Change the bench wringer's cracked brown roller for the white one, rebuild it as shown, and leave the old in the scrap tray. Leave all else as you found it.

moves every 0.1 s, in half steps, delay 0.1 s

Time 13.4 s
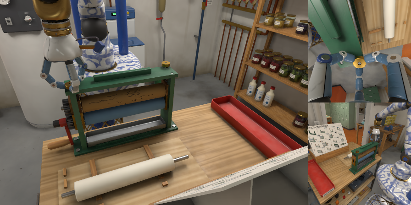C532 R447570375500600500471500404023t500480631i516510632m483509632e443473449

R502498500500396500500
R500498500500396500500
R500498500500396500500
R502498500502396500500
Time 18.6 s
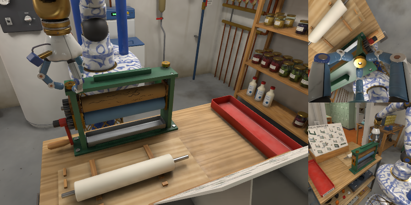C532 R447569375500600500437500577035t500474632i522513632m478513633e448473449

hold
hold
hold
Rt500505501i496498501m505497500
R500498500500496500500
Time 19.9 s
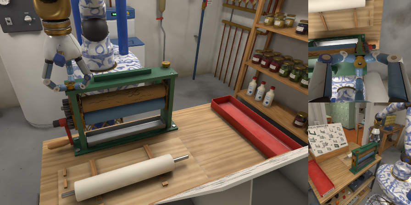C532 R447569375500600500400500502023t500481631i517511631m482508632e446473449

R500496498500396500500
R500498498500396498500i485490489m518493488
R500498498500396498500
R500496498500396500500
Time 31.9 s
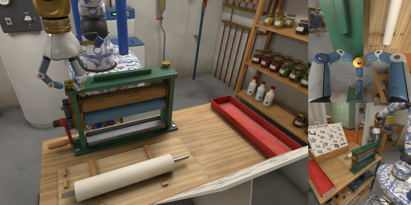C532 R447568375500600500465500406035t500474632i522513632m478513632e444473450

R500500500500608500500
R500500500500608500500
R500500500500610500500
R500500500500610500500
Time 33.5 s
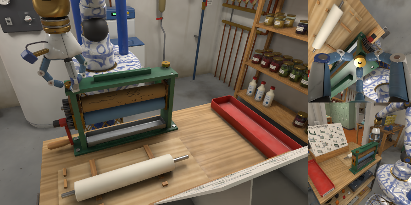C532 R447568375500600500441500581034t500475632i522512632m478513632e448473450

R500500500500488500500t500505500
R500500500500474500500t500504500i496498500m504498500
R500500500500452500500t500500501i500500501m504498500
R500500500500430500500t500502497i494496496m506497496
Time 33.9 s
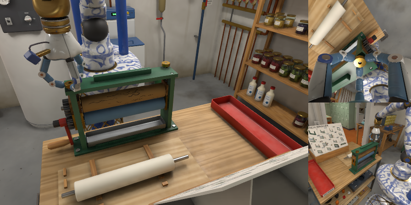C532 R447568375500600500430500571027t500479633i519511633m481511633e448473450

R500500500500412500500t500507494i488492491m512493491
R500500498500402500500t500512492i483489487m517491487
R500498498500396500500
R500496498500394500500i485490489m516492489
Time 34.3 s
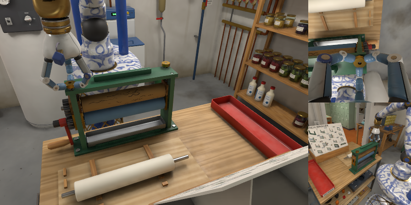C532 R447568375500600500400500501024t500480631i517510631m482509631e446473450

R500496498500396500500
R500498498500396500500
R500498498500396500500
R500496498500396500500
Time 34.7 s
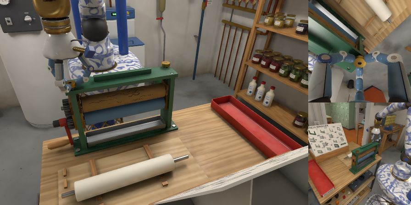C532 R447568375500600500422500437023t500480631i517510631m483509631e445473450

R500496498500396500500
R500498498500396500500
R500498498500396500500
R500498498500394500500
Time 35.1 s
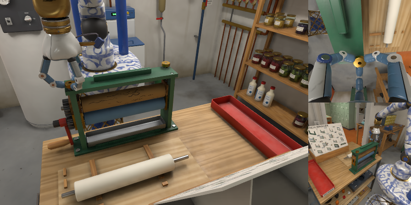C532 R447568375500600500489500401023t500480631i517510631m483509631e444473450

R500498498500394500500
R500498498500396500500
R502498499500396498500
R502498499500396498500
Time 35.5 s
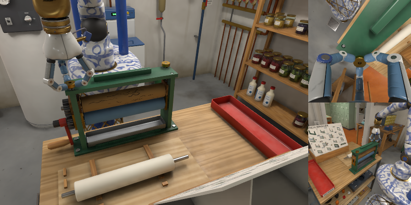C532 R447568375500600500564501423023t500480631i517510631m483509631e442473449

R502498499498396500500
R502498499498396500500
R500498500500396500500
R500498500500396500500
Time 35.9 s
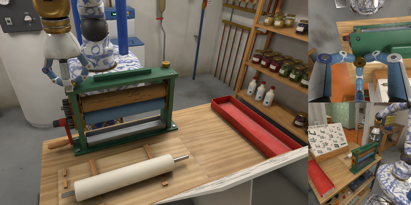C532 R447568375500600500600500491023t500480631i518510631m483510631e441473450

R500498500500396500500
R500498500500396498500
R500498500500396498500
R500498500500398500500
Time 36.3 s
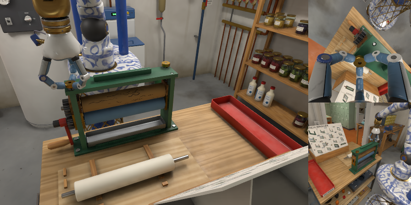C532 R447568375500600500570500571023t500480631i518510631m483510631e439473449

R500498500500414500500
R500498500500436500500
R500498500500466500500
hold
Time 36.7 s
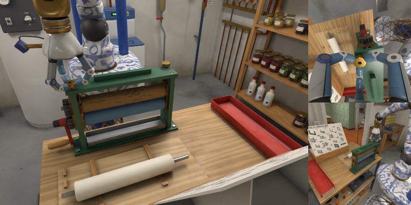C532 R447568375500600500530500595023t500480631i518510631m483510631e438473450

hold
Rt500508495i488492492m511493492
R500498500502506500500t500503499i496497498m504497498
R500498500500524500500t500499500i500500501m500500501
R500498498500546500500t500499500i500501500m499501500
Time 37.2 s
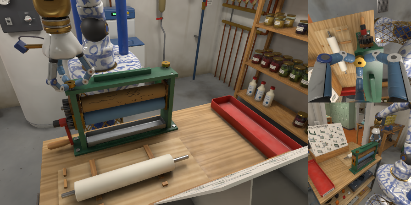C532 R447568375500600500530500595024t500480631i518509632m483510631e438473449

R500498500500574500500t500498499i501501499m498501499
R500500500500598500500t500498499i501502499
R500500500500606500500t500497500i502502499m497501499
R500500500500608500500
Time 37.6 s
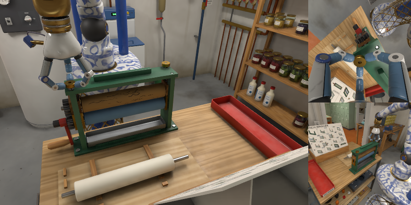C532 R447568375500600500580500559029t500477631i520511632m481511631e440473450

R500500500500610500500t500498501i501501500m498501501
R500500500500608500500i501501501m498501501
R500500500500608500500t500499501
R500500500500608500500
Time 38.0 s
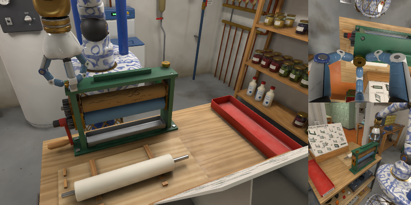C532 R447568375500600500598500482034t500475632i522512632m478512632e441473450

R500498500500608500500
R500498500500608500500
R500500500500610500500m500500501
R500500500500610500500
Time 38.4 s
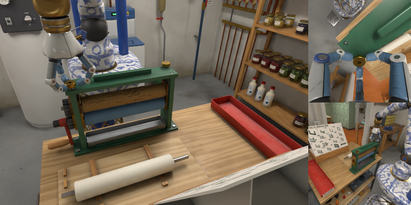C532 R447568375500600500562500422035t500474632i522513632m478513632e442473450

R500500500500608500500
R500500500500608500500
R500500500500608500500
R500500500500608500500
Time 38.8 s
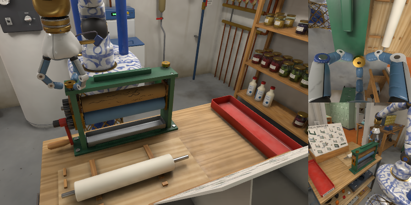C532 R447568375500600500484500401035t500474632i522513632m478513633e444473450

R500500502500608500500
R500500500500608502500
R500498500500608502500
R500498500498608500500
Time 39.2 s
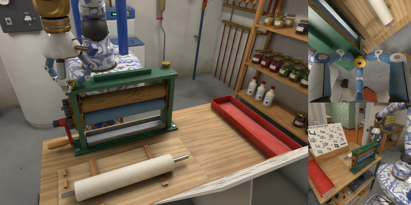C532 R447568375500600500417500444035t500474632i522513632m478513633e445473450

R500500500498608500500
R500500500500608500500
R500500500500608500500
R500500500500606500500
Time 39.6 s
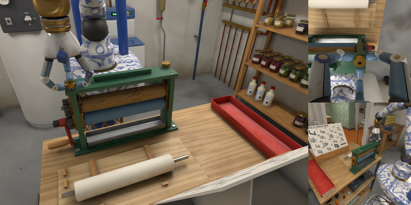C532 R447568375500600500405500533035t500474632i522513632m478513633e447473450

R500500502500588500500
R500500500500564500500
R500498500500534500500
hold
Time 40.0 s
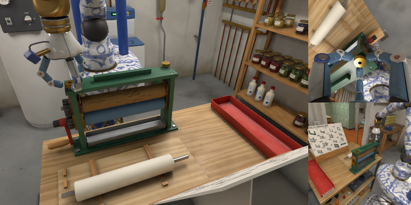C532 R447568375500600500439500580035t500474632i522513632m478513633e448473450

hold
R500500500500500500500
hold
Rt500503500i498499500m503498500
Rt500505500i496498500m505497500
R500500500500496500500
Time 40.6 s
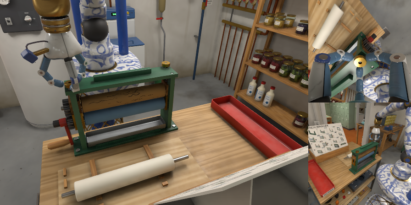C532 R447568375500600500441500581030t500477632i520512632m480511633e448473450

R500500500500488500500t500504500i496498500m505497500
R500500500500476500500t500503500i501500500m500500499
R500500500500452500500t500500499i497498498m504498498
R500500500500430500500t500505496i490494494m511495493
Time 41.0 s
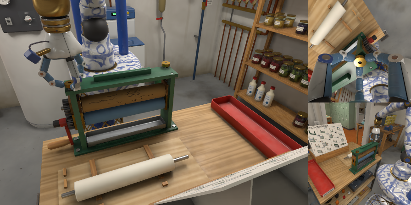C532 R447568375500600500430500571027t500480633i519512633m481510633e448473450

R500500500500412500500t500510493i484490489m517491488
R500498498500400500500t500511493i483489488m518491487
R500498498500396500500
R500498498500396500500
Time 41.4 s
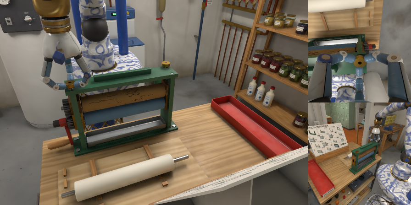C532 R447568375500600500400500501023t500480631i517510632m483509632e446473450

R500498498500396500500
R500498498500396500500
R500498498500396500500
R500498498500396500500
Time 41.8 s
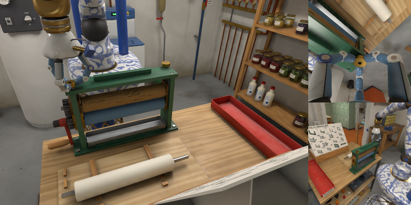C532 R447568375500600500422500437023t500480631i517510632m483509632e445473450

R500498498500396500500
R500498498500396500500
R500498498500396500500
R502498499500396500500
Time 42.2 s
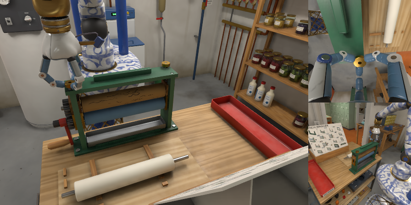C532 R446568375500600500499500400023t500480631i518510632m483509632e443473450

R502498499500396500500
R502498499500394500500
R502498499500394498500
R502498499500396498500
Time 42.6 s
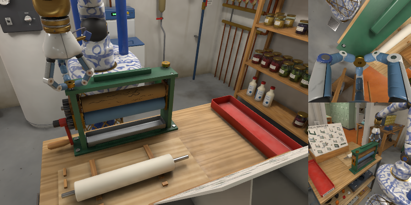C532 R446568375500600500564500423023t500480631i518510632m483509632e442473450

R502498499500396500500
R502498500500396500500
R502496500500396500500
R502496500500396498500
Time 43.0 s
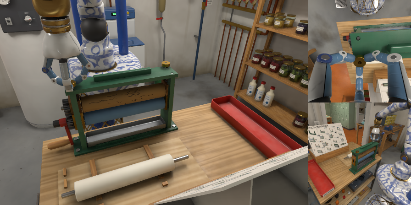C532 R447568375500600500600500501023t500480631i518509632m484509632e441473449

R500496500500396498500
R500494500500396500500
R500494500500396500500i483492488m516492489
R500498500500398500500
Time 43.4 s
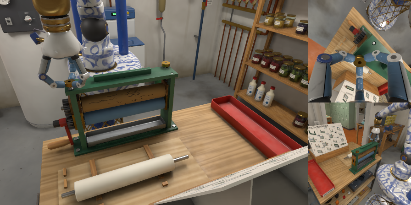C532 R447567375500600500570500571023t500480631i518509632m484509631e439473450

R500498500500416500500
R500498502500436500500
R500498500500464498500
hold
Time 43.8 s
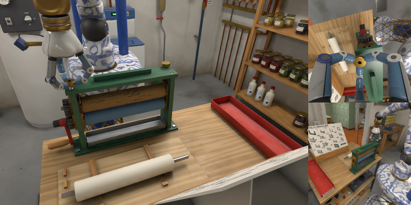C532 R447567375500600500528500596023t500480631i518509632m484509631e438473450

Rm515491490
hold
hold
R500496500
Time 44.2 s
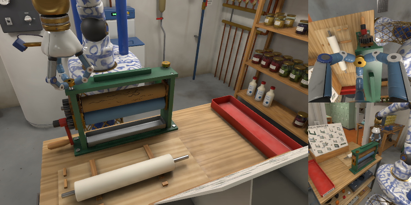C532 R447567375500600500528500596023t500480631i518509631m484509632e438473450

R500492500
R500484500
R502476500500502500500
R512464501500512500500
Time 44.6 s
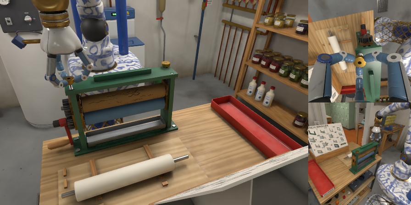C532 R447564375500600500528500596023t500480631i518509631m484509632e438473450

R531458499500522500500
R563472497500532500500
R592490496500538500500
R604498495500540500500
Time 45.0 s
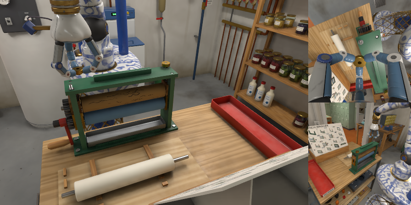C532 R460558375500600500549500587023t500480631i518509631m484509632e441472451

R606500495500540500500
R604502495500540500500
R606506495500540500500
R604512495500540498500
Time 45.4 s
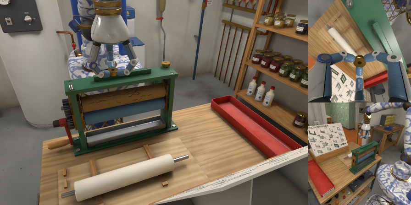C532 R483558374499600500573500568023t500480631i518509631m484509632e448475445

R602520496499540498500
R598532495498542500500
R596542497498542500500
R592552496499540498500
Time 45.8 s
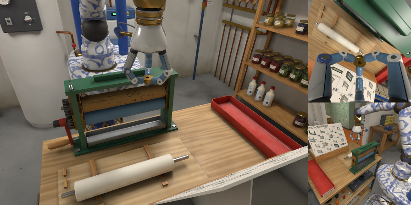C532 R502564374499600500589501546023t500480631i518509631m484509632e455479439

R587556497499540498500
R585560496499540498500
R583564496499540498500
R579570497499540498500
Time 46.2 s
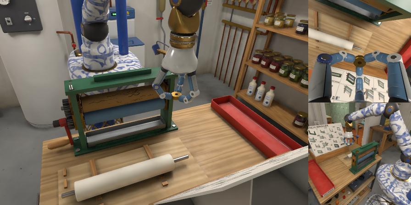C532 R522576373500600500599500517023t500480631i518509631m484509632e468488431

R575572496498540500500
R571576495498540500500
R567580496499540498500
R563582497499540498500
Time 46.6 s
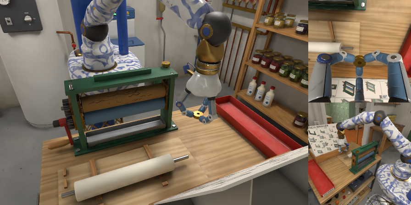C532 R540595373499600501599501483023t500480631i518509631m484509632e485504425

R558584498499540498500
R542592496499540498500
R524598496499540498500
R509596498498534500500
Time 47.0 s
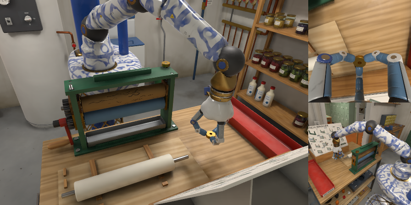C532 R549615373500600501589501454023t500480631i518509631m484509632e494519422

R502586499498526500500
R499560498499514498500
R497530497499504498500
R498512500
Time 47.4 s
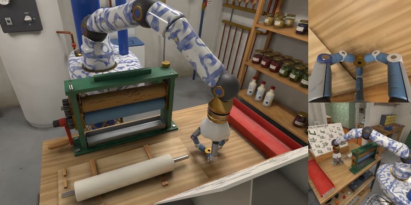C532 R550628373500600500582500443023t500480631i518509631m484509632e497527421

R498506500t500512493i483493489m515491491
hold
hold
R500504500t500509495i488494493m512493493
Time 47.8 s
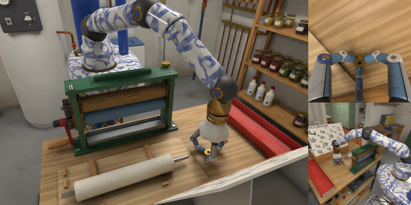C532 R550629373500600500582500443023t500480631i517510631m483509632e497527421

Rt500503498i495497498m505497498
Rt500499500i500499500m501500500
Rt500499500i501500500m499500500
Rt500498500i501501500m499501500
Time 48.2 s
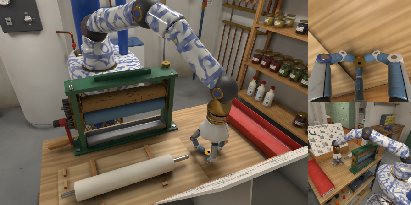C532 R550629372500600500582500443025t500479631i519510632m482509633e497527421

Rt500498500i501501500m498501500
Rt500494501i504503500m494504500
Rt500492500i509506500m491507499
Rt500493501i507504501m493505500
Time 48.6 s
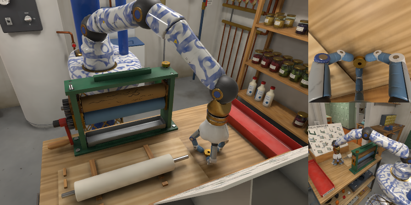C532 R550630373500600500583500444034t500474632i521512632m478511633e497527421

hold
Rm499501500
hold
R500494500
R500472500
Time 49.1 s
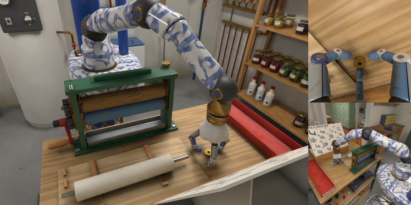C532 R550629373500600500583500444046t500469633i527515633m473516632e497527421

R498448501500506500500
R492424508500532500500
R488406514500560500500
R485398519500578500500
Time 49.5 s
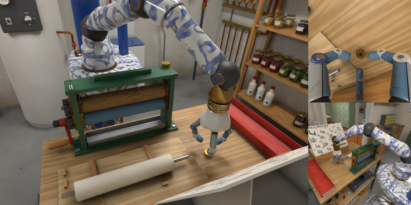C532 R549617374501600500572499431046t500469633i527515633m473516632e496520423

R482396522500584500500
R479396526502584500500
R479396526502586500500
R477398527502586500500
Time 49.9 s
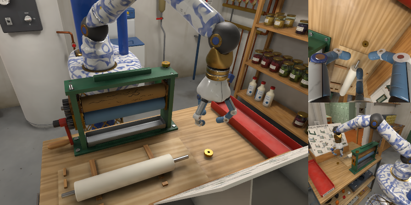C532 R545594378501600500518499402046t500469633i527515633m473516632e492504432

R476400531501586502500
R472400536501586502500
R468404539500586500500
R459414548502590500500
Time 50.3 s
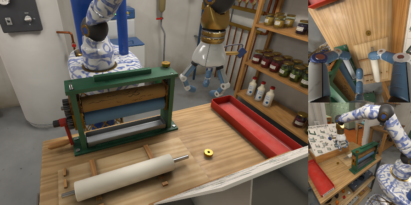C532 R539572385501600500455500411046t500469633i527515633m473516632e487492443

R453426558502594500500
R446446569501594502500
R438468577501592502500
R432484582501590502500
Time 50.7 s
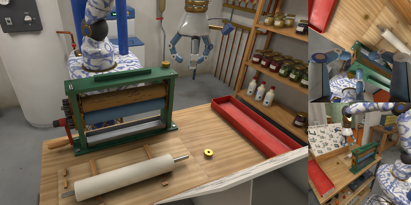C532 R526558401501600499405501468046t500469633i527515633m473516632e473477460

R434496583501586502500
R443512570502578500500
R458524551502568500500
R477528527503542503500
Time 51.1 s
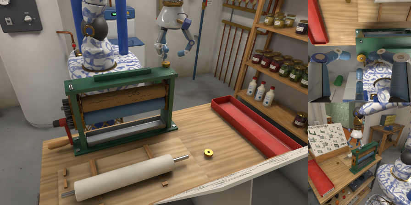C532 R515559415501600499402502521046t500469633i527515633m473516632e460471468

R491522510
R500512502
R500504500500500500500
hold
